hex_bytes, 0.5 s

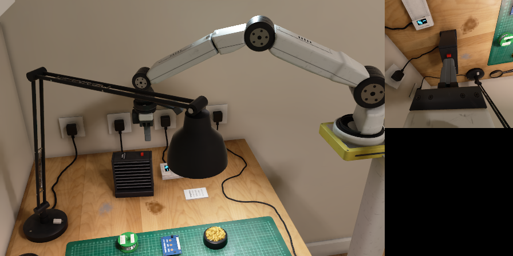R -140 618 1050, 0 100 -1, 7 -1 -100, 0. Camera 826, 0 49 87, 100 1 0

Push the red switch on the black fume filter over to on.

7CD7DAA79800800800FFE
